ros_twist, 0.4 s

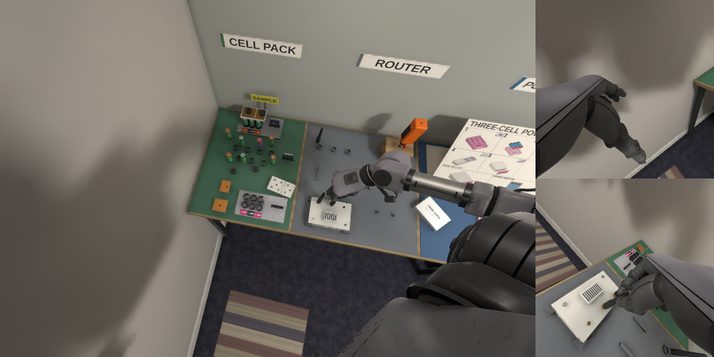R 237 -386 130, -1 0 -100, 57 82 -1, 2, tips 15 39 124, 21 56 125, 5 55 125, -12 41 57, -27 39 52. L 196 292 269, 22 -20 -96, -89 -45 -11, 96, tips 15 12 123, 26 -105 124, 5 -106 125, -16 -106 122, -40 -102 103. Base. Camera 202 -37 960, 27 -24 -93, -66 -75 0

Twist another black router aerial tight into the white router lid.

right_twist: {linear: {x: 0.002, y: 0.002, z: -0.001}, angular: {x: 0.00, y: 0.00, z: -1.71}}
right_gripper: {position: 0.000}
right_thumb: {thumb_x: 0.000, thumb_y: 0.000, thumb_z: 0.000}
right_index: {index_x: 0.000, index_y: 0.000, index_z: 0.000}
right_middle: {middle_x: 0.000, middle_y: 0.000, middle_z: 0.000}
right_ring: {ring_x: 0.000, ring_y: 0.002, ring_z: -0.002}
right_little: {little_x: -0.001, little_y: 0.003, little_z: -0.003}
left_twist: {linear: {x: 0.000, y: 0.000, z: 0.000}, angular: {x: 0.00, y: 0.00, z: 0.00}}
left_gripper: {position: 0.096}
left_thumb: {thumb_x: 0.000, thumb_y: 0.000, thumb_z: 0.000}
left_index: {index_x: 0.000, index_y: 0.000, index_z: 0.000}
left_middle: {middle_x: 0.000, middle_y: 0.000, middle_z: 0.000}
left_ring: {ring_x: 0.000, ring_y: 0.000, ring_z: 0.000}
left_little: {little_x: 0.000, little_y: 0.000, little_z: 0.000}
cmd_vel: {linear: {x: 0.000, y: 0.000}, angular: {z: 0.000}}
